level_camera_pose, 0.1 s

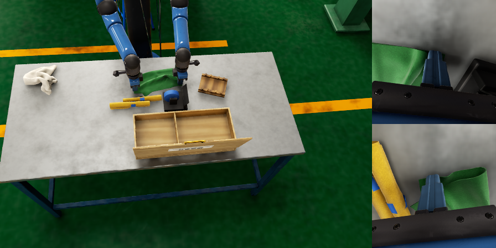R -170 1438 996, 0 100 1, -23 -1 97, 0. L 76 1439 1052, 0 100 0, 23 0 -97, 0. Base. Camera 2312, 7 88 48, 100 -8 0
R457860499500600501477499597000 L519860513500600500523500403000 B500500500

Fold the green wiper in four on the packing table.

hold
